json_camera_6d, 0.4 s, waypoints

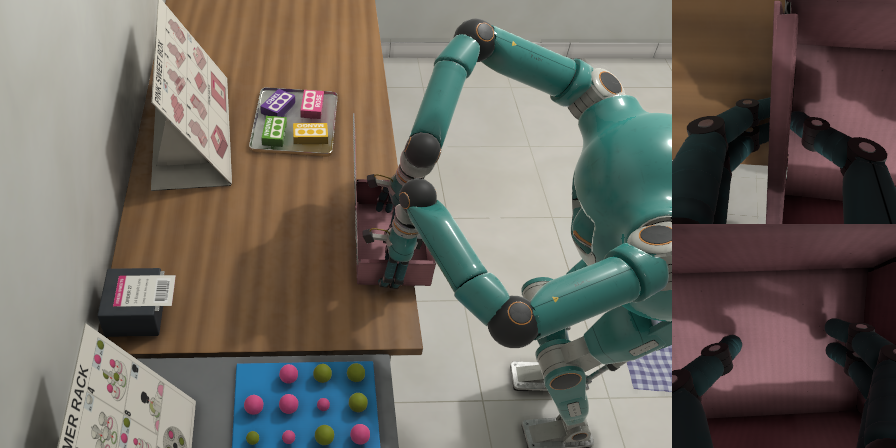R 113 -6 1712, -27 62 74, -1 -77 64, 72, tips 0 -45 146, 12 42 147, -12 45 147. L 110 115 1617, -21 71 67, -1 -69 73, 4, tips 0 11 143, 12 -9 145, -12 -9 145. Base. Camera 2094, 3 -67 -74
{"right": {"position": [0.113, -0.006, 1.712], "rotation": [-0.962, -0.165, -0.217, -0.012, -0.770, 0.638], "gripper": 0.072, "thumb": [0.000, -0.045, 0.146], "index": [0.012, 0.042, 0.147], "middle": [-0.012, 0.045, 0.147]}, "left": {"position": [0.110, 0.115, 1.617], "rotation": [-0.978, -0.141, -0.152, -0.014, -0.687, 0.726], "gripper": 0.004, "thumb": [0.000, 0.011, 0.143], "index": [0.012, -0.009, 0.145], "middle": [-0.012, -0.009, 0.145]}, "base": [0.000, 0.000, 0.000]}

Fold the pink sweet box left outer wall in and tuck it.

{"right": {"position": [0.126, -0.075, 1.671], "rotation": [-0.961, -0.167, -0.219, -0.011, -0.770, 0.637], "gripper": 0.069, "thumb": [0.000, -0.044, 0.146], "index": [0.012, 0.042, 0.147], "middle": [-0.012, 0.043, 0.147]}, "left": {"position": [0.099, 0.106, 1.626], "rotation": [-0.978, -0.141, -0.152, -0.014, -0.687, 0.727], "gripper": 0.000, "thumb": [0.000, -0.003, 0.136], "index": [0.012, 0.005, 0.139], "middle": [-0.012, 0.006, 0.138]}, "base": [0.000, 0.000, 0.000]}
